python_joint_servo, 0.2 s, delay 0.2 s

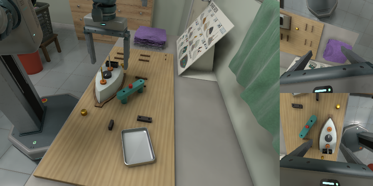R joints -29 119 37 127 113 -79 -11, 441 -366 126, 0 0 -100, -88 48 0, 119. L joints 119 5 -99 62 -62 98 -124, 660 -13 263, 0 0 -100, 0 100 0, 128. Torso joints 540. Base. Camera 394 -882 448, 24 69 -68, 96 -28 6
right.servo_j([-0.511, 2.079, 0.653, 2.212, 1.970, -1.371, -0.189])
right.gripper.move(0.119)
left.servo_j([2.079, 0.092, -1.733, 1.076, -1.074, 1.715, -2.161])
left.gripper.move(0.128)
torso.move(0.540)
base.move(0.000, 0.000, 0.000)

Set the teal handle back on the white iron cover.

right.servo_j([-0.533, 2.059, 0.578, 1.957, 1.954, -1.409, -0.010])
right.gripper.move(0.049)
